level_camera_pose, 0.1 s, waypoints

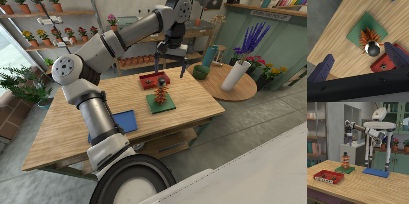R 74 270 428, -1 100 0, -94 -1 33, 110. Base. Camera 560, 0 75 66, 100 0 0
R518567357499600500406499533110 B500500500

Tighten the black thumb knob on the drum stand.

R519567356499600500406499533110
